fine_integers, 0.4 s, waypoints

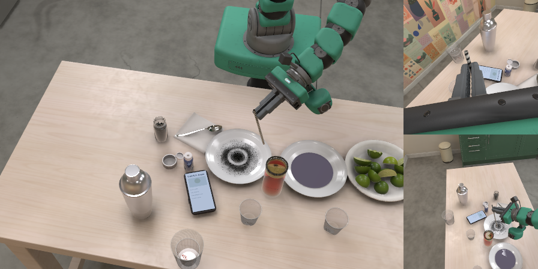R 559 6 1253, 65 -62 -45, -70 -72 -2, 5. Camera 1307 2 2153, -58 -12 -80, -19 98 0
55865,648,125260,22068,-9091,13770,479

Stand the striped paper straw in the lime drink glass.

60486,7690,126289,19918,-7627,16218,572
